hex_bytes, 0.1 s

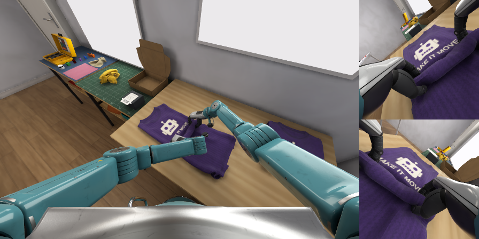R 92 638 449, -7 99 -8, -84 -2 54, 18, tips 15 32 124, 21 65 125, 4 65 125. L 2 639 306, 5 99 10, 84 2 -54, 18, tips 16 -32 123, 21 -64 125, 4 -67 125. Base. Head 0 52. Camera 657, 0 79 62, 100 0 0

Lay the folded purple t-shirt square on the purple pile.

8037FF7F1800800800BA38007DE8018008158008008217FB8058047E9800800800B827FA8277FC8007DD7FB8007E97FE800800800800800
